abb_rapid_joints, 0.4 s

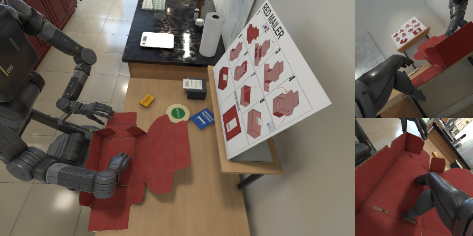R joints 35 24 2 62 58 -104 -96, 477 -320 815, 3 3 -100, -2 100 3, 96, tips 15 -11 123, 21 106 124, 4 106 125, -12 107 122, -28 104 102. L joints 37 14 -107 99 -59 -89 104, 366 -60 832, 79 -16 -59, -58 11 -81, 96, tips 15 12 123, 21 -106 124, 4 -106 125, -13 -107 122, -28 -104 102. Torso joints 334. Base. Camera 686 -585 1647, 6 56 -82, 100 1 7
T_ROB_R: MoveAbsJ [35.0,24.3,1.5,62.2,58.2,-104.2,-95.9], vmax, fine, tool0;
T_ROB_R: g_MoveTo 96.0;
T_ROB_R: Set_thumb [15.0,-11.1,122.6];
T_ROB_R: Set_index [21.3,105.6,124.2];
T_ROB_R: Set_middle [3.8,106.0,125.2];
T_ROB_R: Set_ring [-12.5,106.6,121.5];
T_ROB_R: Set_little [-28.2,104.4,102.2];
T_ROB_L: MoveAbsJ [37.0,14.3,-106.6,98.9,-59.2,-89.4,103.8], vmax, fine, tool0;
T_ROB_L: g_MoveTo 96.0;
T_ROB_L: Set_thumb [15.2,12.3,123.0];
T_ROB_L: Set_index [20.9,-105.7,124.2];
T_ROB_L: Set_middle [3.9,-106.5,125.2];
T_ROB_L: Set_ring [-12.7,-107.2,121.7];
T_ROB_L: Set_little [-28.2,-104.4,102.2];
Set_torso [333.9];
Set_base [0.0,0.0,0.0];

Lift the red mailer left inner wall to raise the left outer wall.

T_ROB_R: MoveAbsJ [34.6,24.1,0.1,61.6,56.3,-103.2,-95.9], vmax, fine, tool0;
T_ROB_R: g_MoveTo 86.6;
T_ROB_R: Set_thumb [13.5,-6.4,123.3];
T_ROB_R: Set_index [21.5,106.3,124.8];
T_ROB_R: Set_middle [5.0,96.4,128.9];
T_ROB_R: Set_ring [-12.5,106.5,121.5];
T_ROB_R: Set_little [-28.4,104.4,101.9];
T_ROB_L: MoveAbsJ [40.4,15.3,-104.8,97.3,-57.5,-86.5,105.5], vmax, fine, tool0;
T_ROB_L: Set_thumb [15.3,12.5,122.7];
T_ROB_L: Set_index [20.7,-105.3,124.3];
T_ROB_L: Set_middle [4.0,-106.6,125.2];
T_ROB_L: Set_little [-28.2,-104.5,102.3];
Set_torso [333.0];
Set_base [-0.2,0.1,0.0];
